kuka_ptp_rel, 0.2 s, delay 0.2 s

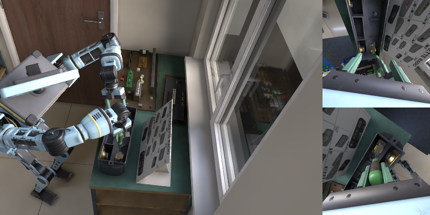R joints 141 0 -95 60 108 -95 87, 573 24 222, 1 0 -100, -47 -88 0, 29. L joints 156 46 -97 115 -76 71 163, 499 135 289, 37 -30 -88, 93 11 36, 80. Torso joints 335. Base. Camera 943 -758 1461, -15 65 -75, 92 36 13

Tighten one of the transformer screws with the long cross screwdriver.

R: PTP_REL {A1 -0.75, A2 -0.63, A3 1.37, A4 -1.30, A5 -1.52, A6 -1.19, A7 -24.47}
R: GRIP(0.0)
L: PTP_REL {A1 0.06, A2 0.03, A3 0.04, A4 -0.01, A5 0.05, A6 0.05, A7 -0.03}
